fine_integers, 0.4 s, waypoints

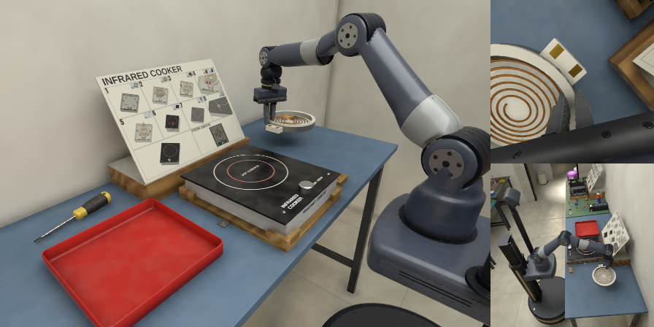R 655 -147 99, 0 2 -100, 46 89 1, 10. Base. Camera 43 746 466, 56 -69 -45, -78 -63 0
65516,-14659,9911,-7480,-30441,-220,1032,0,0,0

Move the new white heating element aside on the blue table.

66687,-16560,3297,-7345,-30514,-100,0,1,-3,-1
